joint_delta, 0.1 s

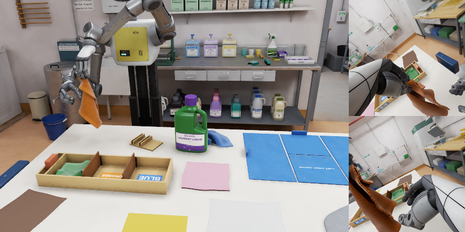R joints -5 13 -1 138 28 -64 64, 539 -219 231, 40 79 -47, 89 -45 0, 30, tips 15 28 135, 25 74 136, 6 73 136, -11 75 132. L joints 121 27 -105 113 72 -63 115, 580 -122 372, 0 0 -100, -100 6 0, 0, tips 20 -57 132, 27 -74 135, 6 -74 134, -11 -70 131. Torso joints 892. Base. Camera 1935 547 746, -91 -14 -40, -14 99 -4

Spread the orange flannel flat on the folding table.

R500500500500500500500499t500499499i499500500m500501499r500499500 L500500500500500500500499t501486493i498513497m500501499r500500500 B500500500
